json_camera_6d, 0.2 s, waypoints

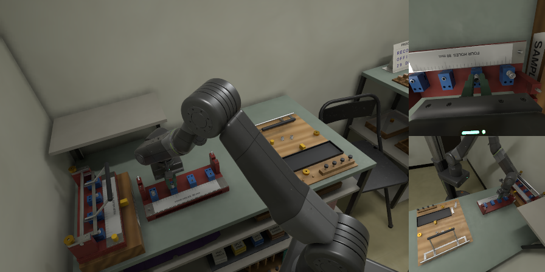R -127 190 1015, 10 77 63, -93 30 -22, 13. Base. Camera 851, -10 -77 -63
{"arm": {"position": [-0.127, 0.190, 1.015], "rotation": [0.355, 0.559, -0.749, -0.929, 0.300, -0.217], "gripper": 0.013}, "base": [0.000, 0.000, 0.000]}

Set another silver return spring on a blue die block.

{"arm": {"position": [-0.124, 0.189, 1.016], "rotation": [0.364, 0.563, -0.742, -0.926, 0.304, -0.223], "gripper": 0.000}, "base": [0.000, 0.000, 0.000]}
